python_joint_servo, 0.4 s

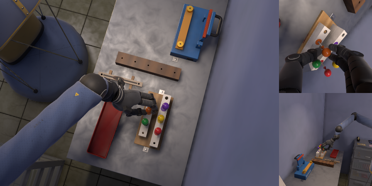R joints 105 26 -113 118 -56 -32 125, 786 30 889, 58 21 -78, 44 73 52, 17, tips 0 -21 176, 15 18 178, -15 19 178. Torso joints 610. Base. Camera 871 -127 2225, -11 14 -98, 81 59 -1
arm.servo_j([1.831, 0.447, -1.966, 2.065, -0.973, -0.556, 2.177])
arm.gripper.move(0.017)
arm.move_thumb(0.000, -0.021, 0.176)
arm.move_index(0.015, 0.018, 0.178)
arm.move_middle(-0.015, 0.019, 0.178)
torso.move(0.610)
base.move(0.000, 0.000, 0.000)

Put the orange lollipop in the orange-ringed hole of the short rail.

arm.servo_j([1.829, 0.450, -1.965, 2.065, -0.965, -0.553, 2.163])
arm.gripper.move(0.024)
arm.move_thumb(0.000, -0.025, 0.176)
arm.move_index(0.015, 0.022, 0.178)
arm.move_middle(-0.015, 0.023, 0.178)
